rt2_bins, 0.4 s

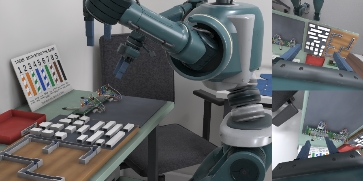R 457 -190 910, 41 25 -88, -53 85 -1, 51. L 353 200 1126, 0 0 -100, 0 100 0, 110. Base. Camera -212 1418 1376, 33 -90 -29, -94 -35 1

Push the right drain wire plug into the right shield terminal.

0 98 159 165 128 131 75 14 128 128 128 128 128 128 0 128 128 128
